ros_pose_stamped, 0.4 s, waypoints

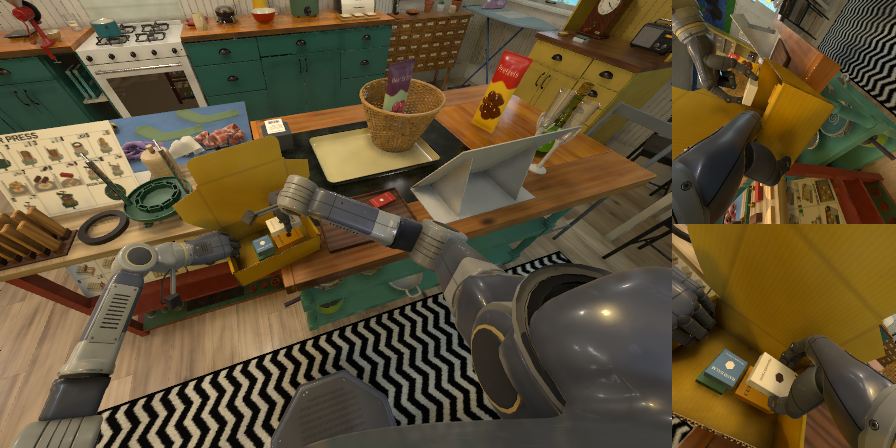R 574 -1 100, 6 2 -100, 97 24 7, 45, tips 14 12 124, 24 72 126, 7 72 125, -10 42 56, -22 42 51. L 551 171 23, 43 -13 -90, -8 98 -18, 4, tips 11 -37 121, 21 -56 124, 5 -55 126, -13 -55 122, -29 -56 110. Base. Head -17 51. Camera 107 -20 637, 60 -18 -78, -29 -96 0
right_pose: {position: {x: 0.5740, y: -0.0010, z: 0.0999}, orientation: {x: 0.616, y: 0.787, z: 0.027, w: 0.020}}
right_gripper: {position: 0.0448}
right_thumb: {thumb_x: 0.0144, thumb_y: 0.0120, thumb_z: 0.1242}
right_index: {index_x: 0.0235, index_y: 0.0719, index_z: 0.1256}
right_middle: {middle_x: 0.0068, middle_y: 0.0719, middle_z: 0.1255}
right_ring: {ring_x: -0.0103, ring_y: 0.0419, ring_z: 0.0559}
right_little: {little_x: -0.0219, little_y: 0.0418, little_z: 0.0507}
left_pose: {position: {x: 0.5506, y: 0.1713, z: 0.0231}, orientation: {x: -0.059, y: 0.972, z: -0.078, w: 0.215}}
left_gripper: {position: 0.0035}
left_thumb: {thumb_x: 0.0111, thumb_y: -0.0369, thumb_z: 0.1213}
left_index: {index_x: 0.0207, index_y: -0.0559, index_z: 0.1237}
left_middle: {middle_x: 0.0045, middle_y: -0.0548, middle_z: 0.1263}
left_ring: {ring_x: -0.0127, ring_y: -0.0551, ring_z: 0.1216}
left_little: {little_x: -0.0290, little_y: -0.0559, little_z: 0.1101}
base: {forward: 0.0000, left: 0.0000, turn_left: 0.000}
head: {pan: -0.293, tilt: 0.896}

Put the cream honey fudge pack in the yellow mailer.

right_pose: {position: {x: 0.5740, y: -0.0010, z: 0.0499}, orientation: {x: 0.616, y: 0.787, z: 0.029, w: 0.020}}
right_gripper: {position: 0.0306}
right_thumb: {thumb_x: 0.0157, thumb_y: 0.0319, thumb_z: 0.1213}
right_index: {index_x: 0.0225, index_y: 0.0619, index_z: 0.1236}
right_middle: {middle_x: 0.0064, middle_y: 0.0628, middle_z: 0.1230}
right_ring: {ring_x: -0.0096, ring_y: 0.0414, ring_z: 0.0573}
right_little: {little_x: -0.0214, little_y: 0.0418, little_z: 0.0506}
left_pose: {position: {x: 0.5508, y: 0.1709, z: 0.0238}, orientation: {x: -0.056, y: 0.972, z: -0.080, w: 0.215}}
left_gripper: {position: 0.0000}
left_thumb: {thumb_x: 0.0112, thumb_y: -0.0578, thumb_z: 0.1124}
left_index: {index_x: 0.0196, index_y: -0.0428, index_z: 0.1175}
left_middle: {middle_x: 0.0049, middle_y: -0.0477, middle_z: 0.1232}
left_ring: {ring_x: -0.0123, ring_y: -0.0523, ring_z: 0.1205}
left_little: {little_x: -0.0285, little_y: -0.0538, little_z: 0.1095}
base: {forward: 0.0002, left: -0.0002, turn_left: 0.000}
